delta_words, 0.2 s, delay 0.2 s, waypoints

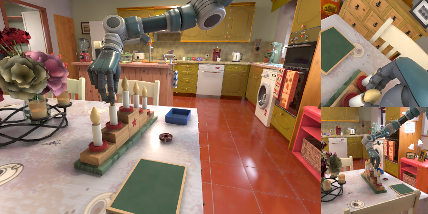R -144 125 490, 0 100 0, -11 0 -99, 17, tips 14 27 124, 24 59 126, 6 60 125, -9 40 58, -21 40 53. Base. Camera 297, 1 30 95, 100 -2 0

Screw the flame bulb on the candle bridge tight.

R right 0 cw 60 close 14t504515496i498491497m500494497r499503498l500502498 B500500500
